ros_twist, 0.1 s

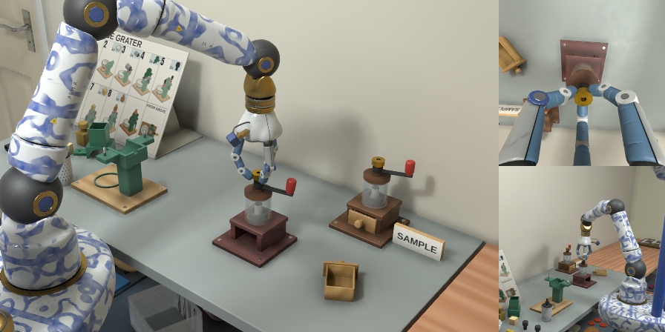R 386 -318 1029, 0 0 -100, 71 70 0, 21, tips 0 -17 146, 18 10 146, -16 10 146. Base. Camera -768 -728 1708, 82 31 -47, 35 -94 0

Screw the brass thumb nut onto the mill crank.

twist: {linear: {x: -0.004, y: 0.003, z: 0.003}, angular: {x: 0.02, y: -0.03, z: -2.01}}
gripper: {position: 0.007}
thumb: {thumb_x: 0.000, thumb_y: 0.000, thumb_z: 0.000}
index: {index_x: 0.000, index_y: 0.000, index_z: 0.000}
middle: {middle_x: 0.000, middle_y: 0.000, middle_z: 0.000}
cmd_vel: {linear: {x: 0.000, y: 0.000}, angular: {z: 0.00}}
